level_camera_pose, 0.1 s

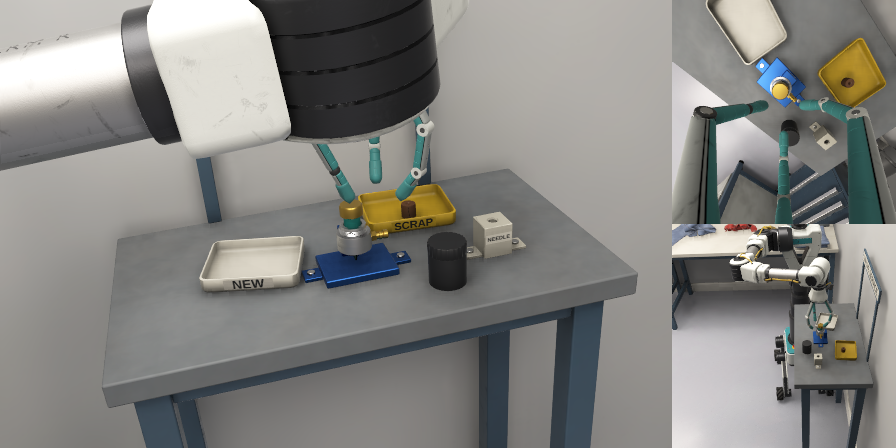R 15 329 745, 0 100 -1, 90 1 44, 54, tips 0 -33 199, 29 17 199, -29 16 199. Camera 1294, -4 45 89, 100 9 0
R504582436500600499590501544054t500500500i500500500m500500500

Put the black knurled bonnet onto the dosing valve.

R517584430500600499590501544054
